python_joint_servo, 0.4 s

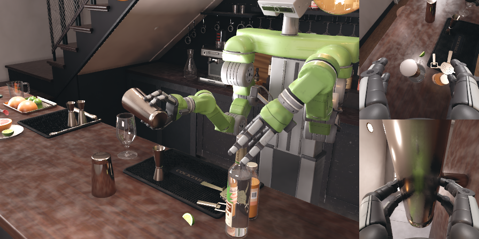R joints -8 -43 81 92 139 48 -1, 601 -208 229, 98 -19 5, 1 -18 -98, 68, tips 18 -42 146, 18 42 146, -18 39 146, -18 -39 146. L joints 17 54 64 10 98 -144 83, 673 218 252, 32 -54 -78, -91 -40 -10, 126, tips 18 74 147, 18 -74 147, -18 -74 147, -18 74 147. Torso joints 775. Camera 1421 677 639, -70 -63 -34, -67 74 0
right.servo_j([-0.132, -0.750, 1.420, 1.606, 2.423, 0.835, -0.013])
right.gripper.move(0.068)
right.move_thumb(0.018, -0.042, 0.146)
right.move_index(0.018, 0.042, 0.146)
right.move_middle(-0.018, 0.039, 0.146)
right.move_ring(-0.018, -0.039, 0.146)
left.servo_j([0.297, 0.941, 1.111, 0.177, 1.708, -2.514, 1.442])
left.gripper.move(0.126)
left.move_thumb(0.018, 0.074, 0.147)
left.move_index(0.018, -0.074, 0.147)
left.move_middle(-0.018, -0.074, 0.147)
left.move_ring(-0.018, 0.074, 0.147)
torso.move(0.775)

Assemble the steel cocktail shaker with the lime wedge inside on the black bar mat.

right.servo_j([-0.108, -0.887, 1.429, 1.621, 2.314, 0.755, -0.376])
right.gripper.move(0.053)
right.move_thumb(0.018, -0.018, 0.142)
right.move_index(0.018, 0.007, 0.138)
right.move_middle(-0.018, 0.005, 0.138)
right.move_ring(-0.018, -0.005, 0.137)
left.servo_j([0.297, 0.938, 1.112, 0.179, 1.706, -2.512, 1.441])
